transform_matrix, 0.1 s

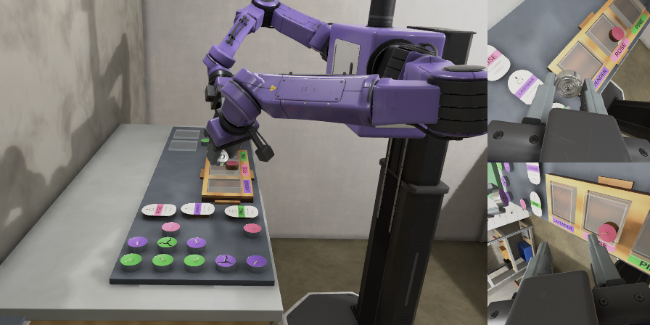R 435 5 147, -7 69 -72, 18 -70 -69, 48. L 454 225 145, 18 -63 -76, -87 -46 18, 35. Base. Camera 493 1081 454, -10 -93 -36, -100 9 4
right matrix: 0.981 0.180 -0.072 0.435 0.180 -0.702 0.689 0.005 0.073 -0.689 -0.721 0.147; gripper: 0.048
left matrix: 0.461 -0.870 0.176 0.454 -0.626 -0.460 -0.630 0.225 0.629 0.180 -0.756 0.145; gripper: 0.035
base: 0.000 0.000 0.000

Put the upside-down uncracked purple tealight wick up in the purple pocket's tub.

right matrix: 0.989 0.132 -0.068 0.446 0.130 -0.550 0.825 0.002 0.072 -0.825 -0.561 0.162
left matrix: 0.355 -0.917 0.181 0.456 -0.532 -0.357 -0.768 0.185 0.769 0.176 -0.615 0.155; gripper: 0.032
